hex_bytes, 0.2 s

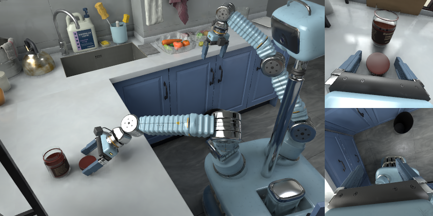R 228 534 1143, -17 98 11, 93 12 34, 94. L -317 675 596, -82 50 -27, -31 0 95, 94. Camera 695, -3 60 80, 100 5 0

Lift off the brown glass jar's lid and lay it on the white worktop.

80080080080080080000084280379A800800800000
